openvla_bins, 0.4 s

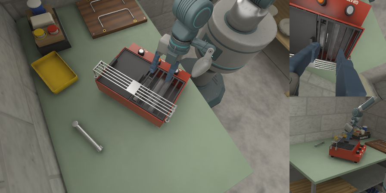R 84 -74 606, -14 58 81, 85 49 -20, 50. Base. Camera 714, 7 -39 -92

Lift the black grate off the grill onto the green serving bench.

117 152 152 128 128 128 164 128 128 128
